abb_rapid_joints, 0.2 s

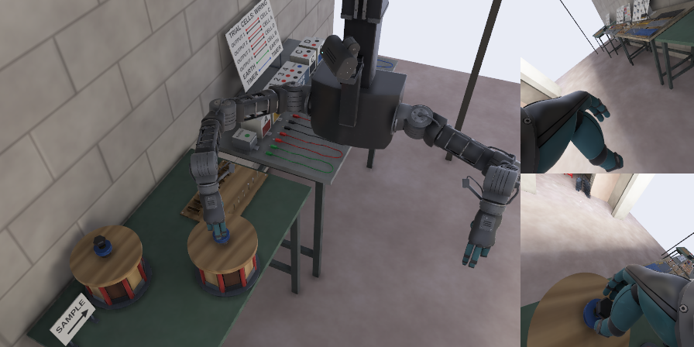R joints 104 37 -90 60 100 -73 -9, 695 -252 244, -10 -7 -99, 84 53 -12, 47, tips 15 16 124, 23 78 126, 6 78 125, -10 40 66. L joints 66 70 -31 92 74 -92 9, 547 488 283, -3 2 -100, -100 4 3, 71, tips 15 -4 124, 24 -90 125, 6 -89 125, -10 -41 66. Torso joints 229. Base. Camera 1488 306 1434, -63 -32 -71, -39 92 -6
T_ROB_R: MoveAbsJ [104.1,36.8,-90.1,60.1,100.1,-73.2,-8.7], vmax, fine, tool0;
T_ROB_R: g_MoveTo 46.8;
T_ROB_R: Set_thumb [15.1,15.9,124.3];
T_ROB_R: Set_index [23.2,77.7,125.6];
T_ROB_R: Set_middle [6.0,77.6,125.2];
T_ROB_R: Set_ring [-9.9,40.0,65.7];
T_ROB_L: MoveAbsJ [66.1,70.2,-30.9,92.1,73.8,-91.8,9.4], vmax, fine, tool0;
T_ROB_L: g_MoveTo 70.6;
T_ROB_L: Set_thumb [15.1,-3.9,124.4];
T_ROB_L: Set_index [23.8,-89.7,125.4];
T_ROB_L: Set_middle [6.3,-89.5,125.2];
T_ROB_L: Set_ring [-9.8,-40.6,66.1];
Set_torso [228.7];
Set_base [0.0,0.0,0.0];

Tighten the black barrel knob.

T_ROB_R: MoveAbsJ [104.2,36.9,-90.2,60.4,99.8,-73.1,-7.9], vmax, fine, tool0;
T_ROB_R: g_MoveTo 40.3;
T_ROB_R: Set_thumb [15.1,20.9,124.3];
T_ROB_R: Set_index [23.3,72.7,125.6];
T_ROB_R: Set_middle [6.0,72.6,125.2];
T_ROB_R: Set_ring [-9.9,40.1,65.3];
T_ROB_L: g_MoveTo 70.4;
T_ROB_L: Set_thumb [15.1,-3.8,124.4];
T_ROB_L: Set_index [23.8,-89.5,125.4];
T_ROB_L: Set_middle [5.5,-89.6,125.2];
T_ROB_L: Set_ring [-9.8,-40.3,65.4];
